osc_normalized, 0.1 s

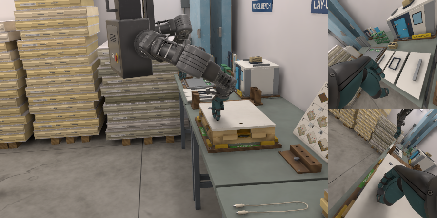R 343 -260 128, 0 0 -100, 25 97 0, 18, tips 15 30 124, 24 62 125, 7 63 126, -10 41 61. L 477 503 175, 1 0 -100, -77 -64 -1, 30, tips 15 -24 124, 21 -69 125, 4 -69 125, -13 -69 122. Base. Camera -388 -1622 657, 30 91 -30, 94 -33 -6

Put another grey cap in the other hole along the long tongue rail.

[-0.002, -0.007, 0.019, 0.000, 0.000, 0.000, 0.94, 0.000, 0.000, 0.000, -0.003, -0.006, -0.001, 0.000, 0.000, 0.000, 0.000, 0.000, 0.000, 0.000, 0.000, 0.000, 0.000, 0.000, 0.000, 0.37, 0.000, 0.000, 0.000, 0.000, 0.000, 0.000, 0.000, 0.000, 0.000, 0.000, 0.000, 0.000, 0.000, 0.000, 0.000]
